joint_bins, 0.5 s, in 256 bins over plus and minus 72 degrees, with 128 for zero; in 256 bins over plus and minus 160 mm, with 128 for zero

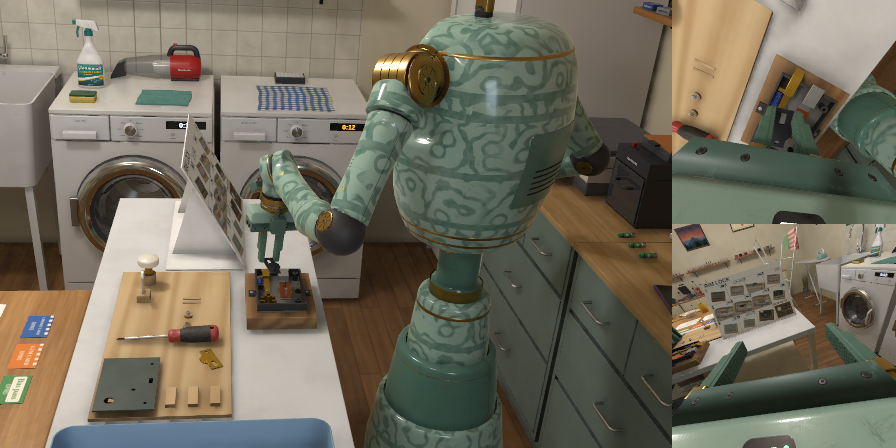R joints -34 22 7 116 -78 37 -103, 332 -237 196, 80 58 -14, 58 -81 -1, 110. L joints -12 39 -8 122 70 -115 35, 289 335 110, 8 3 -100, -47 -88 -7, 23. Torso joints 488. Base. Camera -822 1443 910, 58 -70 -41, -75 -66 6

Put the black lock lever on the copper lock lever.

128 128 128 128 128 128 128 255 125 126 122 125 125 132 110 41 128 128 128 128
